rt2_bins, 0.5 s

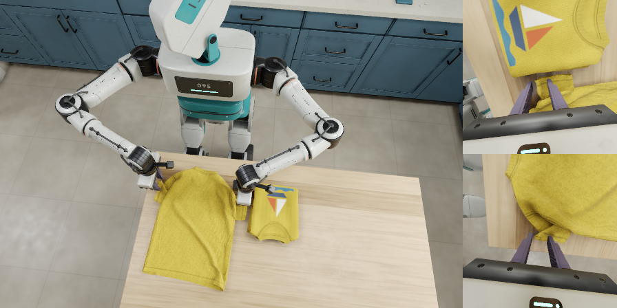R 440 -165 20, 0 0 -100, 100 -2 0, 40. L 462 185 20, 0 0 -100, 100 -3 0, 39. Base. Camera 771 170 1155, -40 -5 -92, -11 99 0

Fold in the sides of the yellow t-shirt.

0 128 128 126 128 128 128 176 128 128 125 128 128 128 178 128 128 128
